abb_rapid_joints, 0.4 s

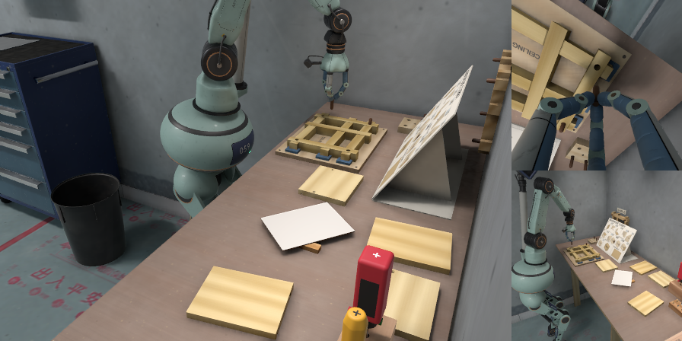R joints -32 7 126 -7 40 -53, 296 193 115, 0 0 -100, -1 100 0, 5, tips 0 -12 146, 8 5 146, -9 5 146. Torso joints 260. Base. Camera 774 -1178 620, -44 76 -48, 87 49 -2
MoveAbsJ [-32.3,6.7,126.2,-7.1,39.9,-52.9], vmax, fine, tool0;
g_MoveTo 5.0;
Set_thumb [0.0,-11.7,145.9];
Set_index [8.4,4.7,146.3];
Set_middle [-8.8,4.9,146.3];
Set_torso [260.2];
Set_base [0.0,0.0,0.0];

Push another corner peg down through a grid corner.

MoveAbsJ [-32.3,4.8,131.8,-7.6,36.6,-52.1], vmax, fine, tool0;
g_MoveTo 0.0;
Set_thumb [0.0,2.5,137.8];
Set_index [-9.8,-6.0,133.1];
Set_middle [9.6,-5.7,133.0];
Set_base [0.0,-0.2,0.0];
